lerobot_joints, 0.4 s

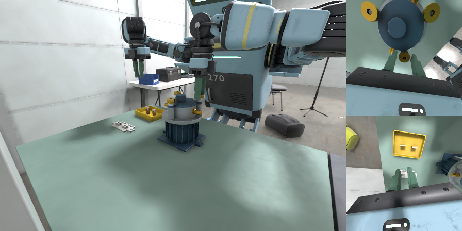R joints 146 62 -100 118 -72 97 38, 429 -297 220, -1 0 -100, -30 95 0, 18. L joints 127 23 -85 108 99 -95 11, 441 50 179, 1 -1 -100, -96 -27 -1, 38. Torso joints 376. Base. Camera 915 335 311, -71 -61 -36, -65 76 -1
{"right_j1.pos": 146.2, "right_j2.pos": 62.0, "right_j3.pos": -100.1, "right_j4.pos": 117.7, "right_j5.pos": -72.2, "right_j6.pos": 96.7, "right_j7.pos": 38.1, "right_grip.pos": 16, "left_j1.pos": 127.1, "left_j2.pos": 23.1, "left_j3.pos": -85.0, "left_j4.pos": 107.7, "left_j5.pos": 98.9, "left_j6.pos": -94.6, "left_j7.pos": 10.7, "left_grip.pos": 34, "t1.pos": 376.0, "forward.pos": 0.0, "left.pos": 0.0, "turn_left.pos": 0.0}

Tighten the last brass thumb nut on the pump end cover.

{"right_j1.pos": 146.5, "right_j2.pos": 62.0, "right_j3.pos": -99.9, "right_j4.pos": 117.6, "right_j5.pos": -72.0, "right_j6.pos": 96.9, "right_j7.pos": 38.2, "right_grip.pos": 16, "left_j1.pos": 130.2, "left_j2.pos": 23.0, "left_j3.pos": -88.2, "left_j4.pos": 107.5, "left_j5.pos": 100.8, "left_j6.pos": -92.4, "left_j7.pos": 59.1, "left_grip.pos": 34, "t1.pos": 374.4, "forward.pos": 0.0, "left.pos": -0.1, "turn_left.pos": 0.0}
